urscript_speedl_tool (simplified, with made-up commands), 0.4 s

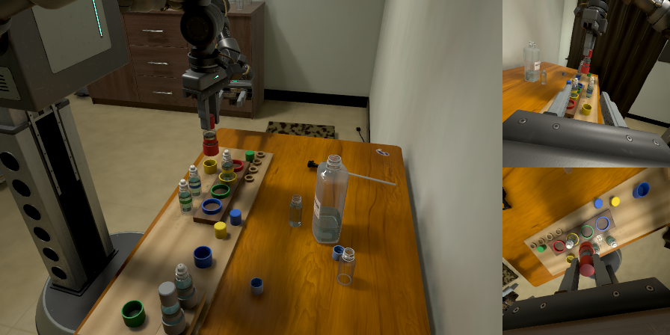R -99 372 758, -1 100 0, -49 0 -87, 25. L -73 430 995, -14 0 -99, -99 0 14, 52. Base. Camera 590, -1 55 84, 100 2 0

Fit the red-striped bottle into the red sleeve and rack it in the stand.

right: speedl(in_tool([-0.006, -0.207, 0.029, 0.01, 0.02, -0.24]), a=5)
right: rq_move(231)
left: speedl(in_tool([0.000, 0.000, 0.000, 0.00, 0.00, 0.00]), a=5)
left: rq_move(134)
set_base([0.000, 0.000, 0.000])
